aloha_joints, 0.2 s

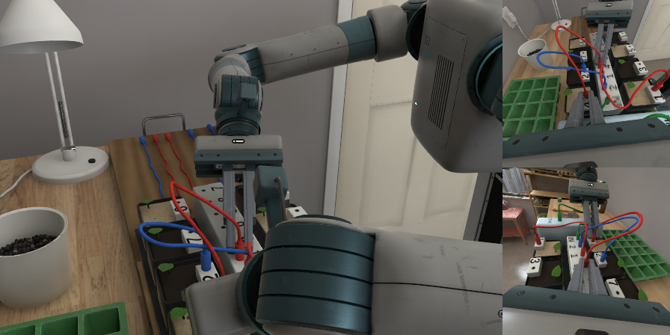R joints 77 2 -82 98 -109 39 8, 499 342 129, 1 87 -49, 100 -1 0, 12. L joints 101 89 -99 99 -49 71 -67, 513 467 134, 24 -67 -70, -94 -33 0, 12. Torso joints 694. Base. Camera 499 880 520, -3 -89 -46, -100 3 -1
[1.770, 1.549, -1.727, 1.731, -0.847, 1.233, -1.163, 0.09, 1.346, 0.029, -1.425, 1.713, -1.898, 0.682, 0.132, 0.09, 0.694, 0.000, 0.000, 0.000]

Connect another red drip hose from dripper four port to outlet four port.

[1.772, 1.547, -1.723, 1.736, -0.858, 1.239, -1.148, 0.00, 1.356, 0.026, -1.423, 1.713, -1.891, 0.695, 0.135, 0.00, 0.694, 0.000, 0.000, 0.000]
